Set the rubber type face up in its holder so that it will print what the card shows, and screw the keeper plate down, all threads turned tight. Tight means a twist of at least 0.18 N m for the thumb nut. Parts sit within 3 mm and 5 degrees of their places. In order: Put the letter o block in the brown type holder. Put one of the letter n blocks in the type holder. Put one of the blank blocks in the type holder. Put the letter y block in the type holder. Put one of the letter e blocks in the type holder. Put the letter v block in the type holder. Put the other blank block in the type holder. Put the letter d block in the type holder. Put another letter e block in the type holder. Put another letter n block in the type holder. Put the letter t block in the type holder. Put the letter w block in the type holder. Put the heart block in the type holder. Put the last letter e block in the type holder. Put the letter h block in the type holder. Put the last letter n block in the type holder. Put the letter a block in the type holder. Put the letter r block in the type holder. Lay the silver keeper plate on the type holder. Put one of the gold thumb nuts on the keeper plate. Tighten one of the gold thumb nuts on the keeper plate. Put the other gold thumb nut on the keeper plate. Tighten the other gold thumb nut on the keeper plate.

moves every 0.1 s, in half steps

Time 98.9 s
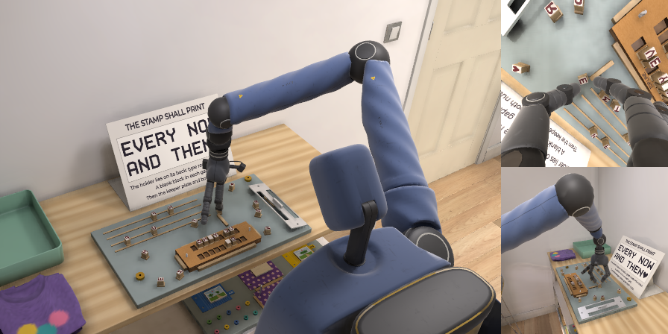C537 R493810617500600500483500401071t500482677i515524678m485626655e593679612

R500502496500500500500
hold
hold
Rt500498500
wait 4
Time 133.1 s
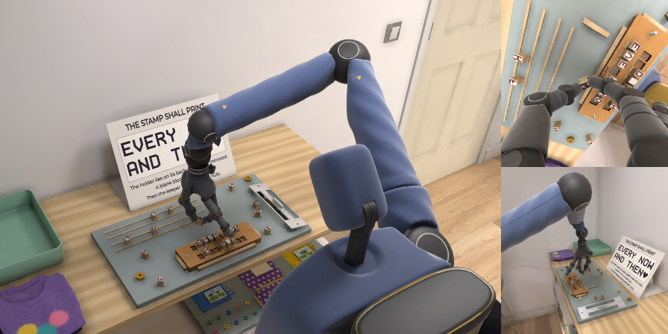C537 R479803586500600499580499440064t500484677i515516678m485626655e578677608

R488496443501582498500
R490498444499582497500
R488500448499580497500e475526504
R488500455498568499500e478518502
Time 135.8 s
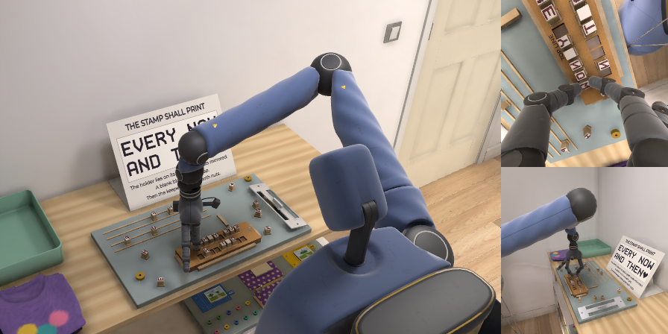C537 R476812570501600499509499400064t500484676i515516678m485626655e568688610

R499504497
hold
hold
hold
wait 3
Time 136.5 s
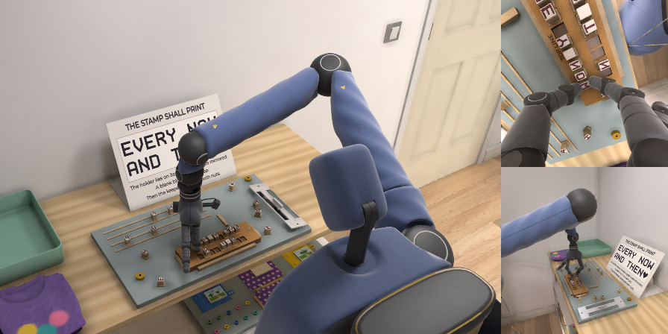C537 R476813570501600499509499400064t500484676i515516678m485626655e568688611

Rt500493500i500507499
Rt500489500
Rt500490499i500507499
Rt500497500i500507500
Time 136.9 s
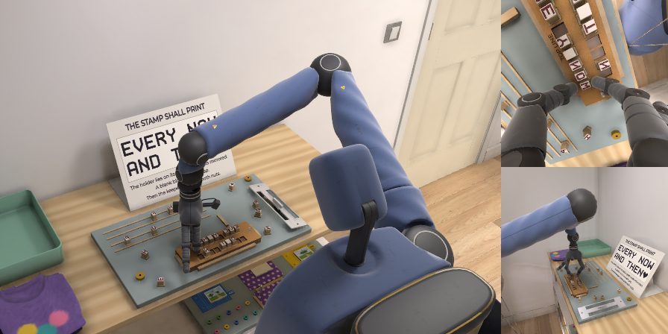C537 R475813570501600499509499400076t500475676i515522677m485626655e568688611

Rt500503500i500503501
Rt500505501
hold
hold
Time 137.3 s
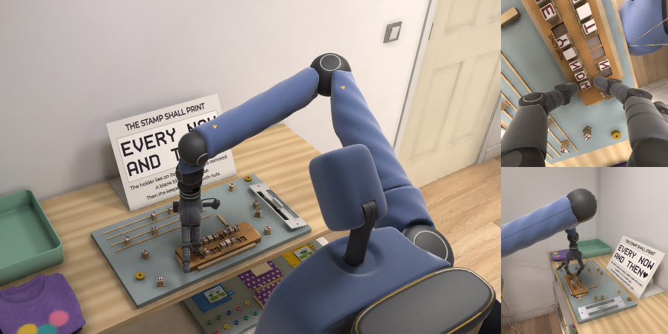C537 R475813570501600499509499400074t500479677i515525678m485626655e568688611

Rt500501500
Rt500501500
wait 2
R499478497
R500460500e515476494
R507462516500506500500
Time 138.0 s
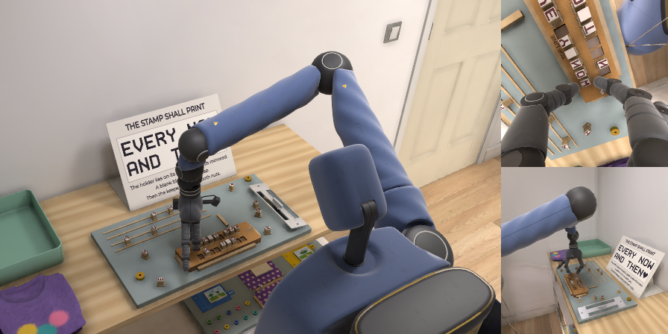C537 R475810570501600499509499400073t500480677i515525678m485626655e570686610

R515476535500514500500
R523490563500522500500
R528496582500530500500
R530500590500532500500e557510520
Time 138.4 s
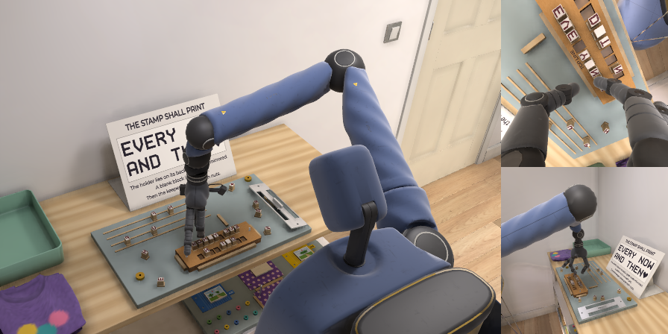C537 R480806583501600498493498400073t500480677i515525678m485626655e579686613

R532498591503532499500
R533496589503532499500
R531498588503532499500
R532498591503532499500
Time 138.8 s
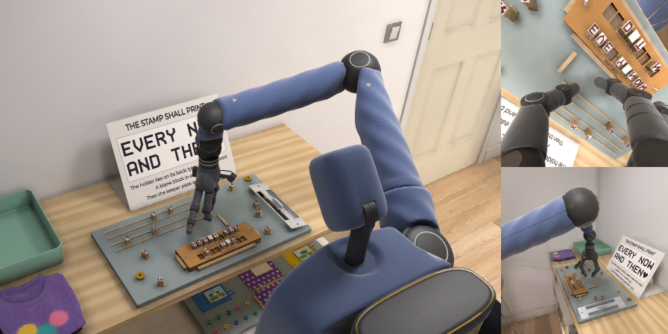C537 R487806602500600498470499405073t500480677i515525678m485626655e590688616

R534498592503532499500e539506508
R532498591503534499500e531482497
R530496590503532499500e527482497
R530496590503532499500e528500504
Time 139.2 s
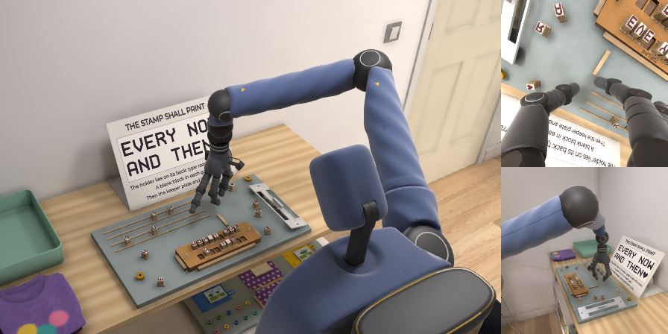C537 R493806620500600499450499413073t500480677i515525678m485626655e598686616

R532498591502532501500e527514508
R534498592502532501500
R532498586503532499500
R524506568503526499500
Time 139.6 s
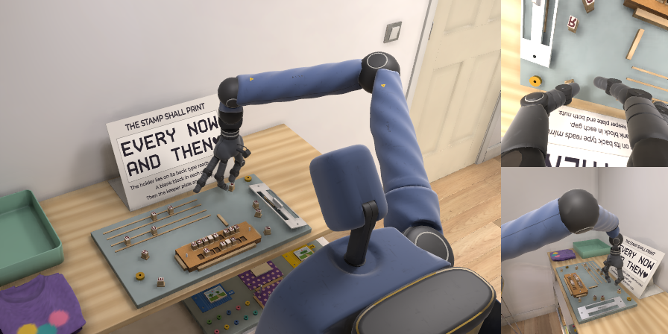C537 R501806642500600499429499430073t500480677i515525678m485626655e604689618

R516516545503516499500
R507518520503508499500
R503516504
R499508497
